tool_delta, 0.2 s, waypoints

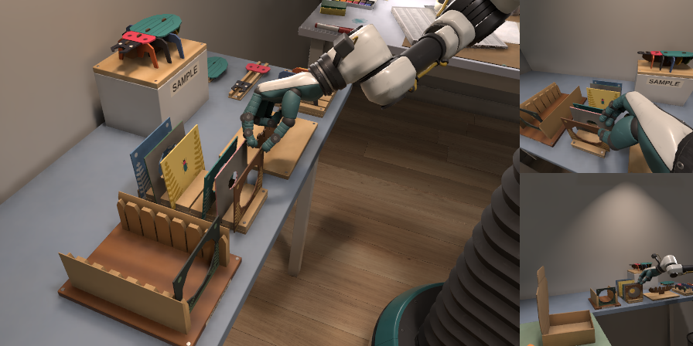R 17 431 579, -32 76 -56, -92 -10 39, 10, tips 15 34 124, 23 59 125, 5 59 126, -10 40 66, -21 39 60. Base. Camera 540, 3 65 76, 100 -4 0

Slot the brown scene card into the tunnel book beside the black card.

R497501502501500501501t500500500i500500500m500501500r500500499l500500500 B500500500
